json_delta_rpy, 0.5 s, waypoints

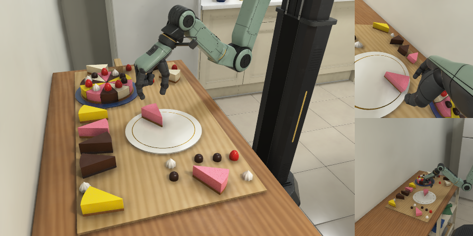R 572 183 97, 0 3 -100, 98 19 0, 35, tips 20 19 149, 20 93 150, 8 52 87, -13 48 78. Base. Camera 753 1066 579, -25 -80 -55, -96 29 1

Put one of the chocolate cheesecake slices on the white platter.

{"arm": {"position": {"x": -44.3, "y": -175.3, "z": 11.2}, "rotation": {"roll": 7.5, "pitch": 1.7, "yaw": -27.4}, "thumb": {"thumb_x": 0.1, "thumb_y": -0.4, "thumb_z": 0.0}, "index": {"index_x": -1.0, "index_y": 0.5, "index_z": 0.0}, "middle": {"middle_x": 0.0, "middle_y": 0.0, "middle_z": 1.4}, "ring": {"ring_x": 0.0, "ring_y": 0.3, "ring_z": 1.5}}}
